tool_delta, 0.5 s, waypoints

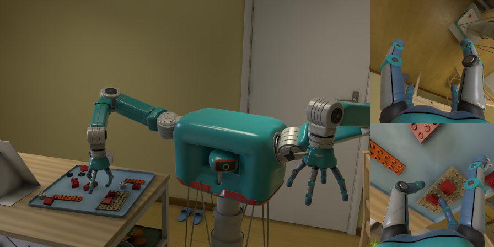R -350 709 1478, 1 100 0, 97 -1 -23, 42, tips 0 -28 123, 89 0 114, 0 27 123, -93 0 111. L 350 469 944, 0 100 0, -84 0 55, 126, tips 0 73 123, 73 0 123, 0 -73 123, -73 0 123. Base. Camera 779, 0 29 96, 100 0 0

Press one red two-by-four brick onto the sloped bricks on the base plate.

R580410508499500514500t500500500i507500494m500499500r497500498 L500500500 B500500500
